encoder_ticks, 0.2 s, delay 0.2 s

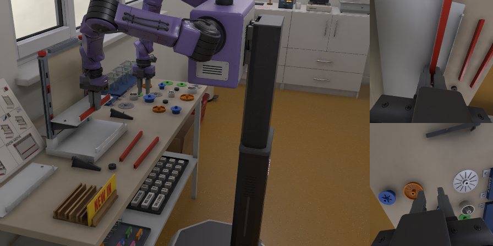R joints 124 -16 -12 110 -133 27 39, 444 -260 863, 1 0 -100, 100 0 1, 27. L joints 110 23 47 96 -55 -64 -13, 501 113 920, 1 -1 -100, -100 1 -1, 9. Torso joints 823. Base. Camera -199 1437 1521, 23 -88 -41, -96 -26 3
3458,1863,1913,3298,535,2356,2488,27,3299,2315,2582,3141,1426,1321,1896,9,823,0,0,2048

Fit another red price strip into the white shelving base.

3458,1863,1913,3298,535,2356,2487,27,3308,2319,2586,3143,1442,1309,1892,27,823,0,0,2048
